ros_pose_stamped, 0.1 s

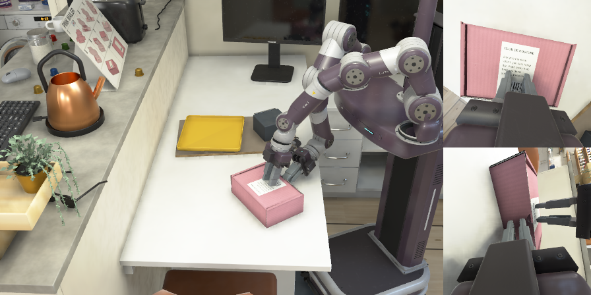R 388 -25 49, 87 38 -33, 33 6 94, 13. L 464 -3 91, 31 4 -95, 14 -99 0, 26. Base. Camera 1055 1250 1164, -27 -79 -56, -93 35 -5
right_pose: {position: {x: 0.3879, y: -0.0254, z: 0.0486}, orientation: {x: 0.472, y: 0.664, z: 0.497, w: 0.300}}
right_gripper: {position: 0.0131}
left_pose: {position: {x: 0.4643, y: -0.0029, z: 0.0912}, orientation: {x: -0.985, y: -0.071, z: -0.160, w: 0.009}}
left_gripper: {position: 0.0261}
base: {forward: 0.0000, left: 0.0000, turn_left: 0.000}

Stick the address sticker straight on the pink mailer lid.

right_pose: {position: {x: 0.3880, y: -0.0274, z: 0.0504}, orientation: {x: 0.471, y: 0.664, z: 0.498, w: 0.299}}
right_gripper: {position: 0.0132}
left_pose: {position: {x: 0.4444, y: -0.0047, z: 0.0908}, orientation: {x: -0.985, y: -0.072, z: -0.155, w: 0.009}}
left_gripper: {position: 0.0260}
